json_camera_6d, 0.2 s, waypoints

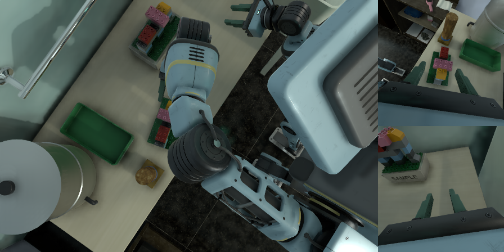R 137 -352 969, -74 -27 62, 40 -91 8, 41. L -40 -69 864, -23 72 65, -94 -34 4, 73. Base. Camera 1014, -1 -9 -100
{"right": {"position": [0.137, -0.352, 0.969], "rotation": [-0.546, -0.303, -0.781, 0.398, -0.914, 0.076], "gripper": 0.041}, "left": {"position": [-0.040, -0.069, 0.864], "rotation": [-0.247, 0.604, -0.758, -0.941, -0.337, 0.039], "gripper": 0.073}, "base": [0.000, 0.000, 0.000]}

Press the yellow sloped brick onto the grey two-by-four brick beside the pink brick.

{"right": {"position": [0.137, -0.352, 0.969], "rotation": [-0.546, -0.303, -0.781, 0.398, -0.914, 0.076], "gripper": 0.041}, "left": {"position": [-0.025, -0.075, 0.834], "rotation": [-0.247, 0.604, -0.758, -0.941, -0.337, 0.039], "gripper": 0.080}, "base": [0.000, 0.000, 0.000]}
